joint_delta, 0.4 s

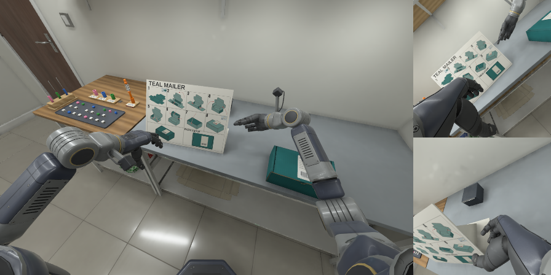R joints 36 52 -45 73 66 -65 67, 650 -136 952, 11 93 -36, 81 -30 -50, 29, tips 15 16 124, 15 77 125, 7 43 74, -10 40 66, -21 39 59. L joints 73 63 -73 123 63 -71 14, 451 197 969, 16 -8 -98, -88 45 -18, 78, tips 15 0 124, 21 -93 126, 4 -93 126, -13 -94 121, -28 -95 107. Torso joints 532. Base. Camera 115 1 1395, 71 0 -71, 1 -100 0

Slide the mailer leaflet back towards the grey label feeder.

R559459497624479441546524t500484500i500516500m500500500r500500499l500500500 L501500500501500500500501t500499500i499499500r500501500l500501500 B500500500
